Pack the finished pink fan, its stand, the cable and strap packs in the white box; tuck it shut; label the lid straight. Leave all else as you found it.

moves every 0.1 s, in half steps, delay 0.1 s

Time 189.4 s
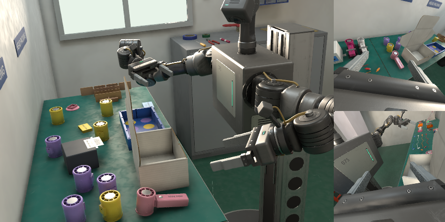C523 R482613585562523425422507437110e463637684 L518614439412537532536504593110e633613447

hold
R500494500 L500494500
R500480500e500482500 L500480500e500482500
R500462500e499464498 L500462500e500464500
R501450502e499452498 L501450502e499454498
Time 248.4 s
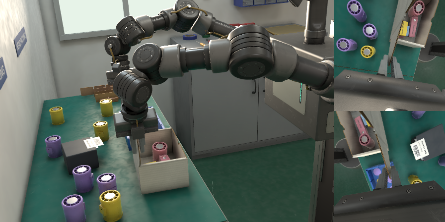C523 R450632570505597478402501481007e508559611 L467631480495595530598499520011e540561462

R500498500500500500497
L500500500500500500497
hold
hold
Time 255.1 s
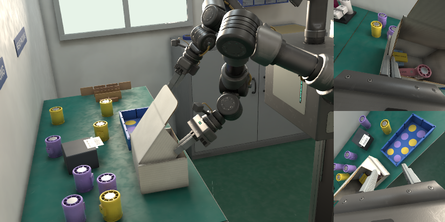C523 R493619579445583506536517592067e534528626 L492648506419556483478498597002e539556490

R475474484487536482500
R465476469487534482500
R461478460487534482500
R458480456485536482500
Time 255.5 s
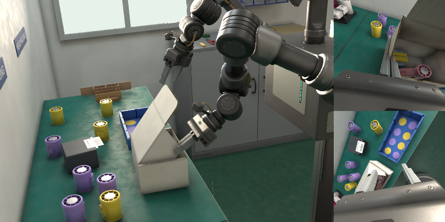C523 R488614577458590510559519579067e534528625 L492648506419556483477498597002e539556490

R461480458485536482500
R459480458487536482500
R458478456487536482500
R460478454487534484500
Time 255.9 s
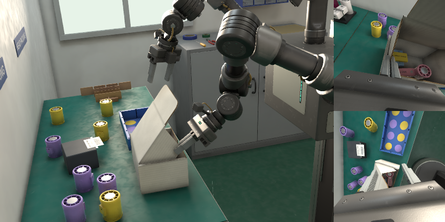C523 R479609568475596510581516557067e528532612 L492648506419556483477498597002e539556490

R460478454485534484500
R458480456485536482500e491522420
R462482452485536482500e499524407
R466486441487534484500e501534392
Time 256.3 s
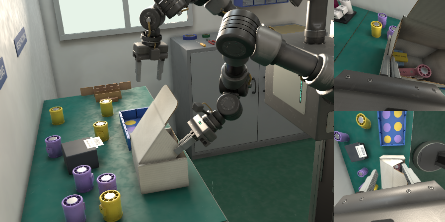C523 R471605559489599504593509534067e527537596 L492648506419556483477498597002e539556490

R486500423490526487500e503536404
R515522408493514493500e503528431
R538542413498506498500e498520466
R550548431e493514493
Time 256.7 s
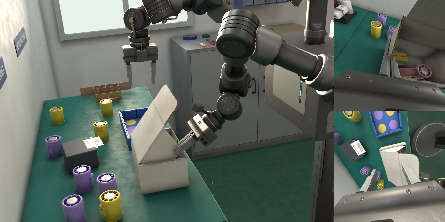C523 R470607543497600500598503519067e527543581 L492648506419556483478498597002e539556490

R548550460e485506521
R547550488
R541554503
R534560507
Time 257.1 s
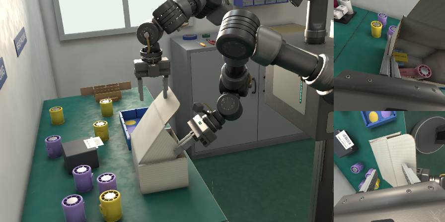C523 R480617536496600500598504519067e523544587 L492648506419555483478497597002e539556490

R521568505
R506570501
R492566499
R477556498
